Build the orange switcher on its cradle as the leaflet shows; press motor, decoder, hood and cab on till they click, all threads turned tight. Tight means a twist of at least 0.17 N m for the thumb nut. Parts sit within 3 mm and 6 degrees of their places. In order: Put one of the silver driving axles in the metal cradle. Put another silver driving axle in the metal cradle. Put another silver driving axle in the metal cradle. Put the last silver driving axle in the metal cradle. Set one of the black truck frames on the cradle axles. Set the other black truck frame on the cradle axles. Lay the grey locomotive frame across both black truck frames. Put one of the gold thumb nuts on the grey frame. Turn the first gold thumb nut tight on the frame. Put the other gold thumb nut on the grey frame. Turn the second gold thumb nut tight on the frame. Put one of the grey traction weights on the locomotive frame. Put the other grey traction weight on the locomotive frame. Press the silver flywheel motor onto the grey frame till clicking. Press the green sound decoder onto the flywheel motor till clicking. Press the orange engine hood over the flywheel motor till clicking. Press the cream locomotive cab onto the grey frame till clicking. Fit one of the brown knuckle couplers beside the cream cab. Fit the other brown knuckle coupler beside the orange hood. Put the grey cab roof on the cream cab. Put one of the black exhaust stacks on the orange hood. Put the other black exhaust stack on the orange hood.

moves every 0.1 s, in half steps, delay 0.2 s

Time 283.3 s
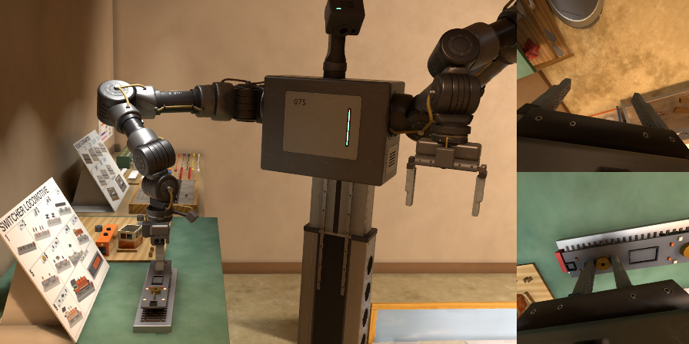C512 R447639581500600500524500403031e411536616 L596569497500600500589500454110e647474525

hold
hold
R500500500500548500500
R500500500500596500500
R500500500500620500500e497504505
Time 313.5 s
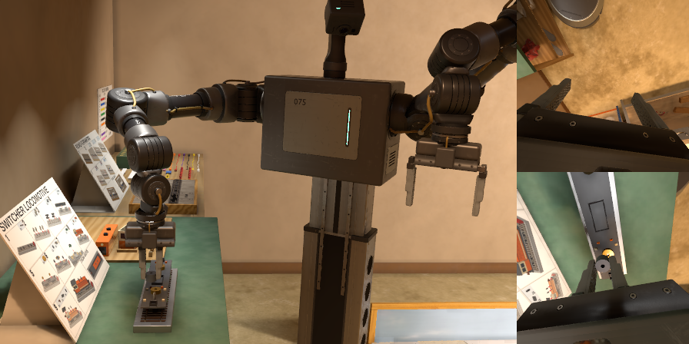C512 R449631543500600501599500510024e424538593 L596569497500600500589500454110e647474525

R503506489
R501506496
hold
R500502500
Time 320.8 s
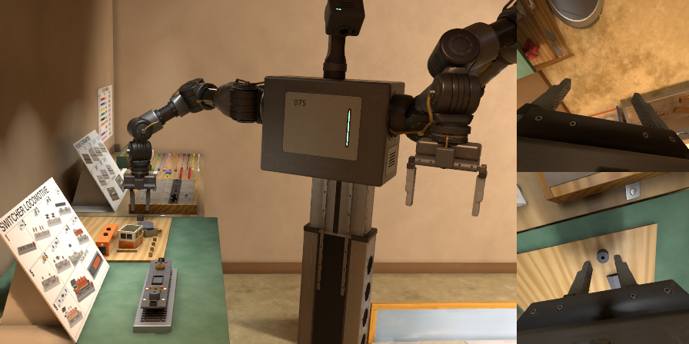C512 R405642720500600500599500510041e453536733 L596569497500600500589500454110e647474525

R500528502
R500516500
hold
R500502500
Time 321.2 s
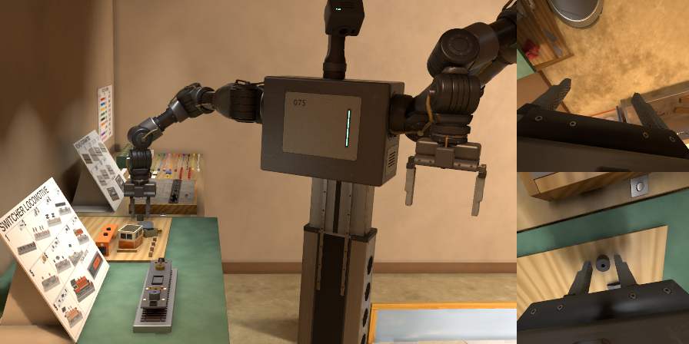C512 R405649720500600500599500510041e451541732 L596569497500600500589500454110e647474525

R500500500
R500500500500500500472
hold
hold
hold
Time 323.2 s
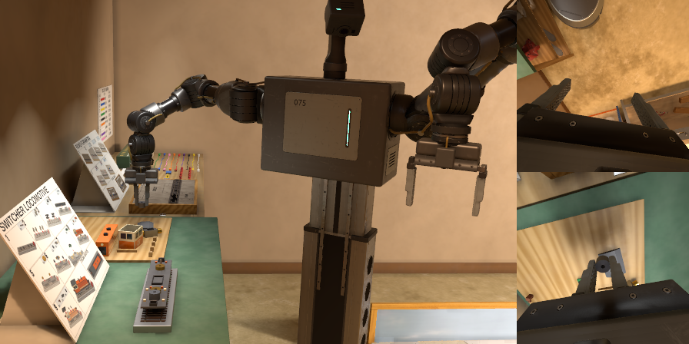C512 R410633706500600501599500510024e454533734 L596569497500600500589500454110e647474525

R537496388
R537496388
R537496388
R535496389e424514432
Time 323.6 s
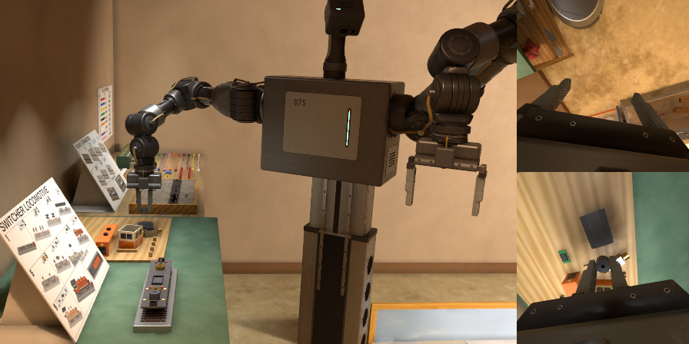C512 R418632681500600501599500510024e442535726 L596569497500600500589500454110e647474525

R535496389
R537496388
R537496388
R537496388
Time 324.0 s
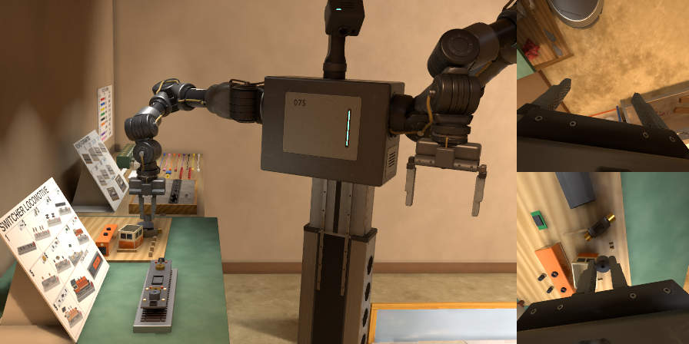C512 R424632661500600501599500510024e430537715 L596569497500600500589500454110e647474525

R537496388
R537496388
R535496389
R537496388e463500348
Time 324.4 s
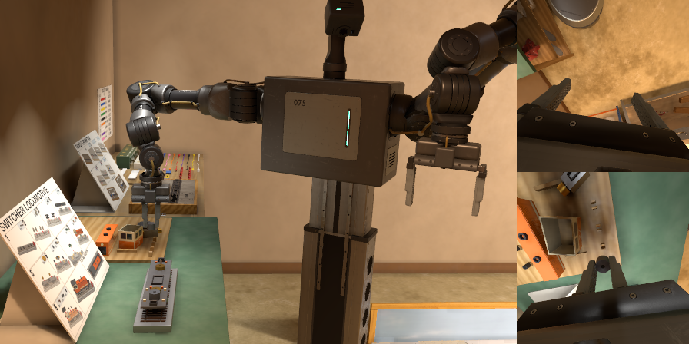C512 R432631635500600501599500510024e410539683 L596569497500600500589500454110e647474526

R537496388e476498349
R535496391e488496357
R534498395e500498366
R532500404
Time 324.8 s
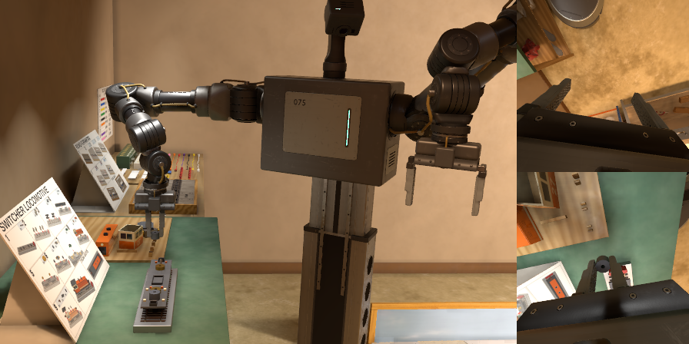C512 R438630616500600500599500510024e405539660 L596569497500600500589500454110e647474525

R529504415e510492399
R522508437e512490423
R512508456e510492448
R506506476e507498471
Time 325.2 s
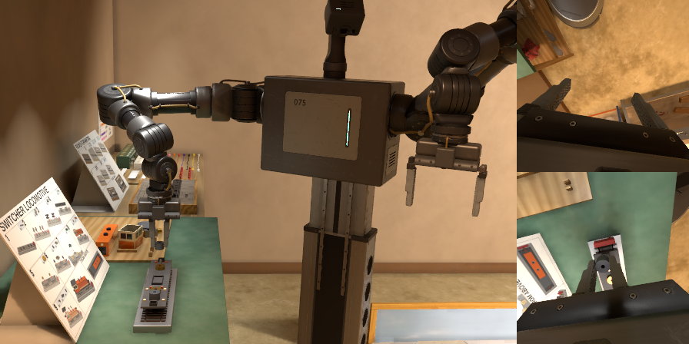C512 R445631596500600501599500510024e406538635 L596569497500600500589500454110e647474525

R503506489e503502487
R501504496
R500504500
hold
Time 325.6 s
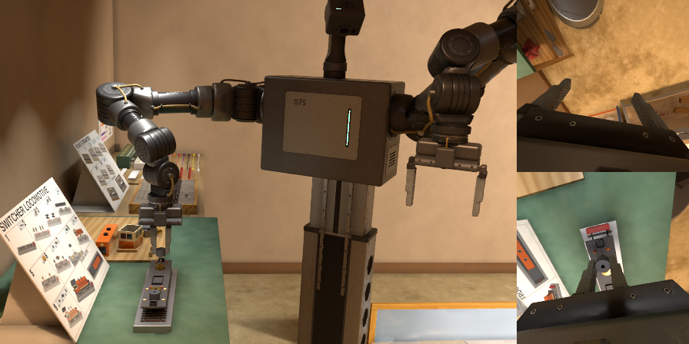C512 R446632589500600500599500510024e408537627 L596569497500600500589500454110e647474525

hold
hold
R500508502
R501516504
R500522502
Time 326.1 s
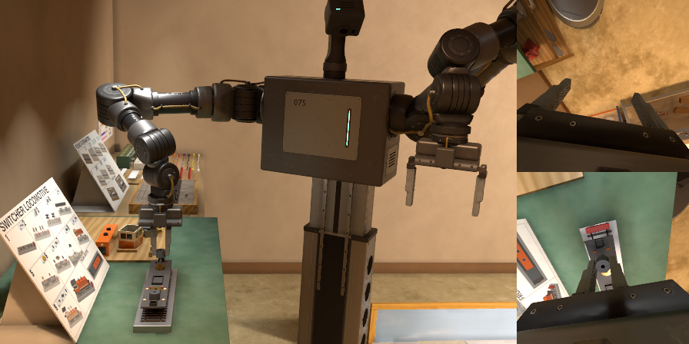C512 R446633589500600500599500510024e408538627 L596569497500600500589500454110e647474525

R500520500
R500516502
R500512500
R500510500
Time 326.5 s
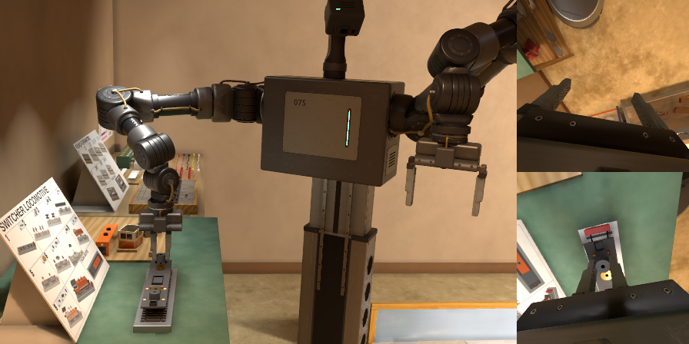C512 R446637590500600500599500510024e408540627 L596569497500600500589500454110e647474525

hold
R500502502
hold
hold
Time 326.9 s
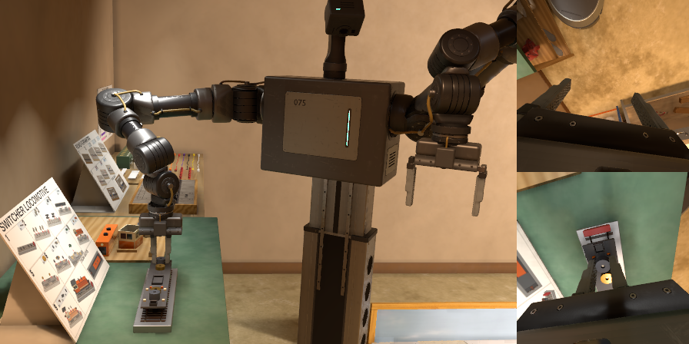C512 R446639590500600500599500510024e408542627 L596569497500600500589500454110e647474525

hold
hold
R500500502
hold
hold
R500500502500500500512
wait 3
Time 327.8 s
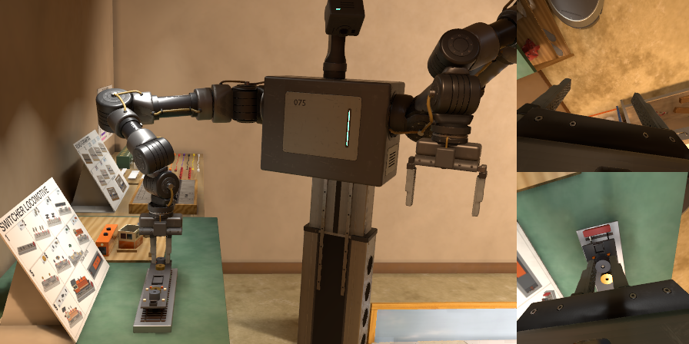C512 R447639590500600500599500510033e408542627 L596569497500600500589500454110e647474525

R500500500
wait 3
R500490500
R500480502500500500503
R498464507500504500500
R492456518500508500500
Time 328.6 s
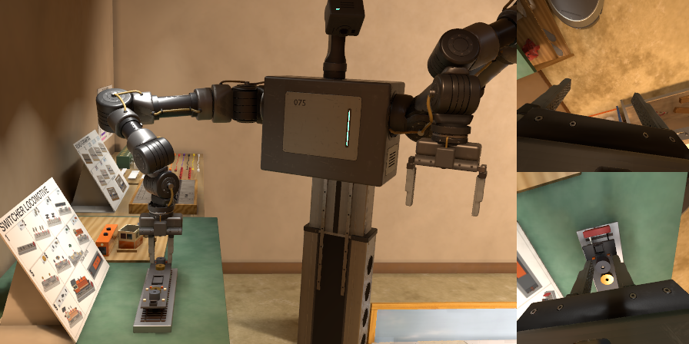C512 R447638590500600500599500510036e408542627 L596569497500600500589500454110e647474525

R483458539500518500500
R476470561500526500500
R466488582500534500500
R462500598500542500500e492496619
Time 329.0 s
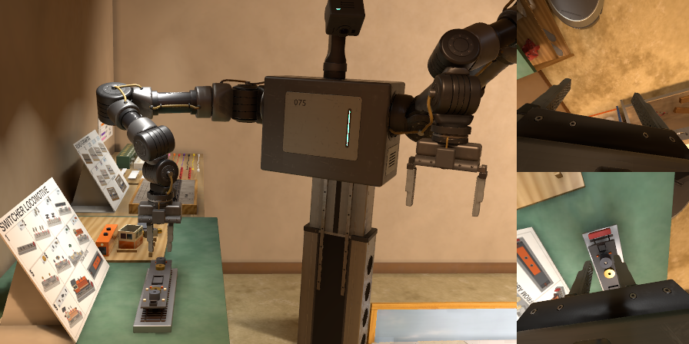C512 R445631594500600500600500504039e406537633 L596569497500600500589500454110e647474525

R460508606502546500500
R462508608500546500500
R465510609500546500500
R467510611500546500500
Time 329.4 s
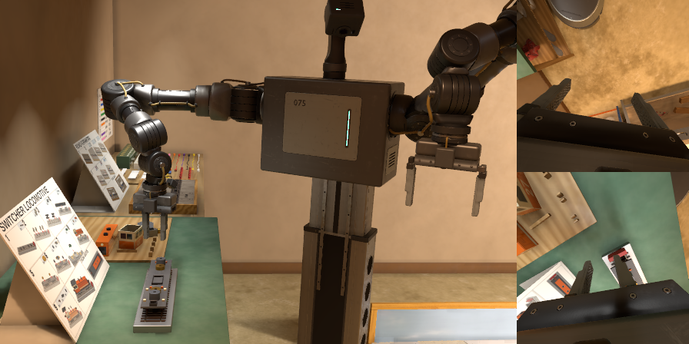C512 R438630612500600500597500477039e405536656 L596569497500600500589500454110e647474526

R470508612502546500500
R470508612502546501500
R472510614500544502500
R475510611500540500500
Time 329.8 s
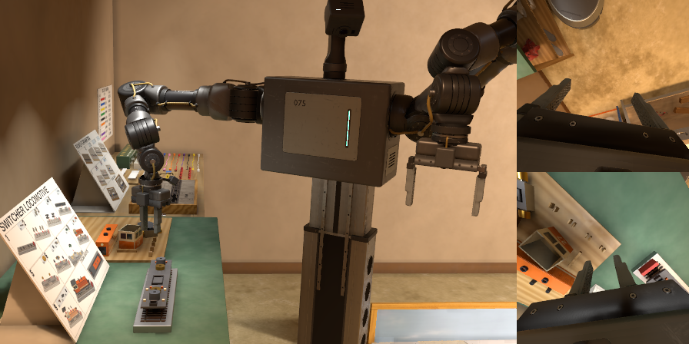C512 R431631634501600500585500447039e412538686 L596569497500600500589500454110e647474526

R478508612500536500500
R481508609500532500500
R485510598500526502500
R487514583500522502500
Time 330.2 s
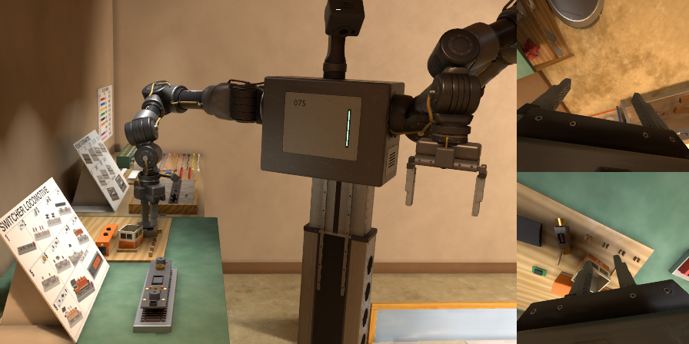C512 R426633657500600500566500425039e427538712 L596569497500600500589500454110e647474526

R490518560500514500500
R493520539500508500500
R496518519
R498514509502502500500
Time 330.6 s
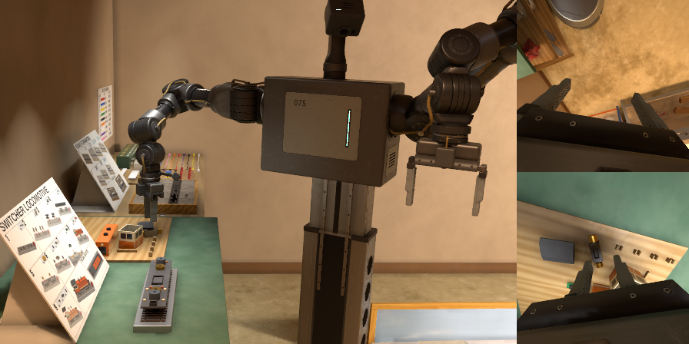C512 R423636675500600500553500415039e440537725 L596569497500600500589500454110e647474526

R499508502
R500504500
hold
hold
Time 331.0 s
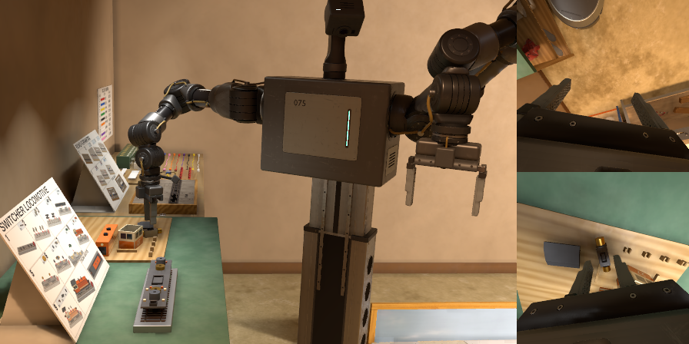C512 R423639677501600500552500415039e441537725 L596569497500600500589500454110e647474526

hold
hold
hold
R500500498
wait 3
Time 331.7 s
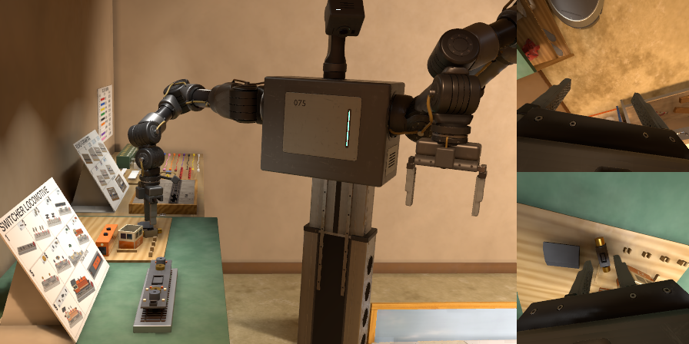C512 R423639677500600500552500415039e441537725 L596569497500600500589500454110e647474526

R500516500
R500534498499502502500
R500544498
R498542500500502500500
R498530500
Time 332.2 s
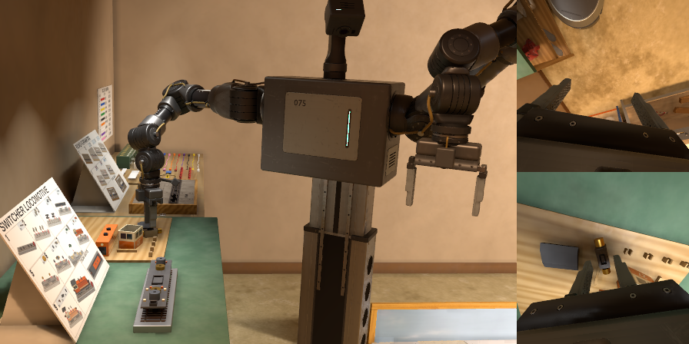C512 R423642677500600500552500414039e439539724 L596569497500600500589500454110e647474526

R500518500
R502508500
hold
hold
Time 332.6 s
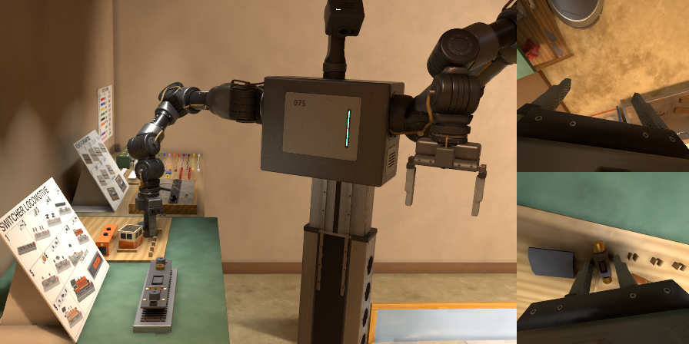C512 R422649677500600500551500414039e437541722 L596569497500600500589500454110e647474526

R500500500500500500472
hold
hold
hold
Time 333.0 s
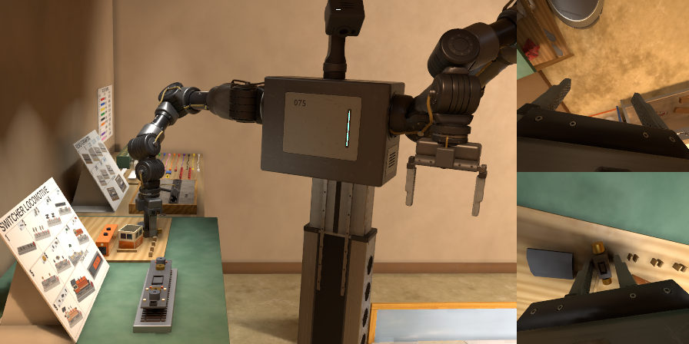C512 R422650677500600500551500414035e437541722 L596569497500600500589500454110e647474526

hold
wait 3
R500490500
R500478500
R502456500e516486515
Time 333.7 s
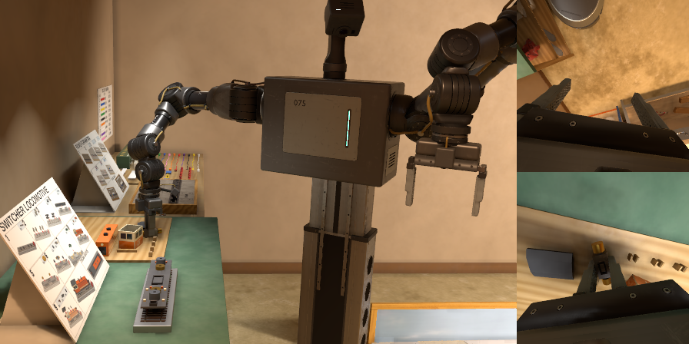C512 R422649677500600500551500414022e437541722 L596569497500600500589500454110e647474526

R503438497500498500500e520486516
R504430485500494500500
R508434467500490500500
R513450443500482500500
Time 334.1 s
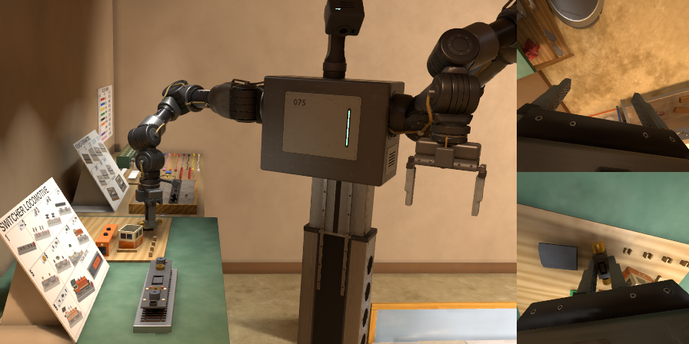C512 R422640676500600500552500414022e440538724 L596569497500600500589500454110e647474525

R518470422500476500500
R522488402502470500500
R524496393502468500500
R527500389500466498500
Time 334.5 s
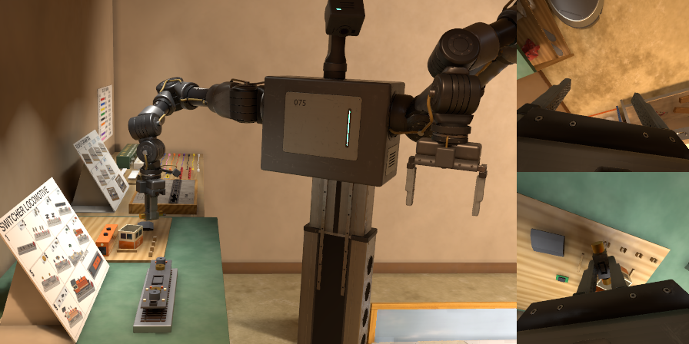C512 R425631664499600500562500422022e434535720 L596569497500600500589500454110e647474525

R528500388500464498500
R528498388500464500500
R527498389500464500500
R527498389498466500500e452506361
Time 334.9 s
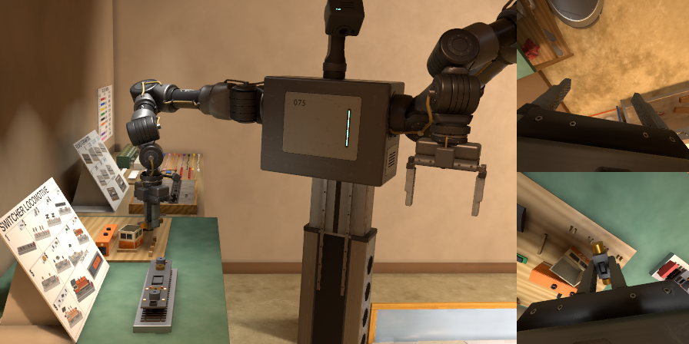C512 R431631642500600501580500440022e417537698 L596569497500600500589500454110e647474525

R527498389498466500500
R525498391500466500500
R527500391500466498500
R527500391500466500500
